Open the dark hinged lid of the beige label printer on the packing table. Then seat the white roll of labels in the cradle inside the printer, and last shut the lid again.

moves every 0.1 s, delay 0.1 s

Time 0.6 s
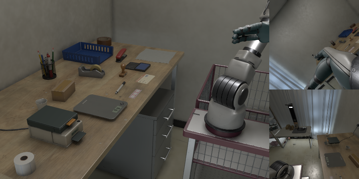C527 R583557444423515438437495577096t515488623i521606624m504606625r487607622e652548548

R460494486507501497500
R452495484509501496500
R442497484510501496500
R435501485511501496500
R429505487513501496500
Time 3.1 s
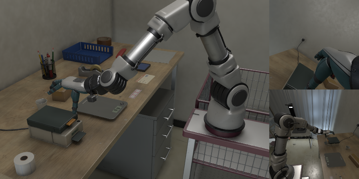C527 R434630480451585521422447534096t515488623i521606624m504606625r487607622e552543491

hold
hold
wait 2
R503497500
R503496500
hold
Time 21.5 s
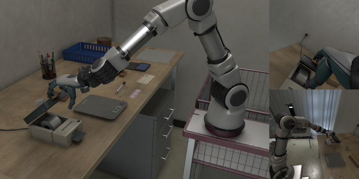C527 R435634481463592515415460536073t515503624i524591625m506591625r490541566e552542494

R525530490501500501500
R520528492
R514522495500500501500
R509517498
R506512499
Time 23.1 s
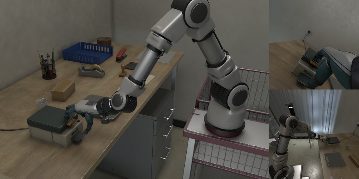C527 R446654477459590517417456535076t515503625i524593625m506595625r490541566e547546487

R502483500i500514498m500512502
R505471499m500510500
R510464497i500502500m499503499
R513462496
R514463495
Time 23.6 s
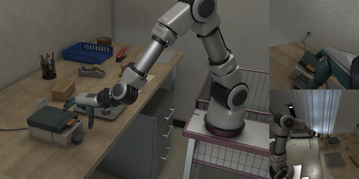C527 R449641476461591516416458535096t515488623i524607624m506606626r490541566e557540491

R512470496m500500499
R509479498
R505488499
hold
hold
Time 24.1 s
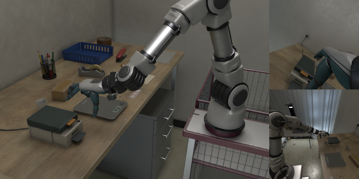C527 R453630474461591516416458535096t515488623i524605625m506606625r490541566e565536494

hold
hold
hold
hold
hold
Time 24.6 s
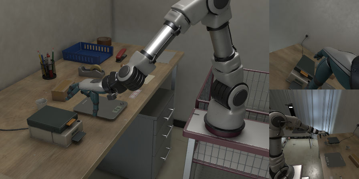C527 R453630474461591516416458535096t515488623i524605625m506606625r490541566e565536493

hold
hold
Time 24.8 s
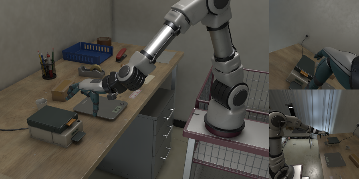C527 R453630474461591516416458535096t515488623i524605625m506606625r490541566e564536493

hold
hold
hold
hold
hold
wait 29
done
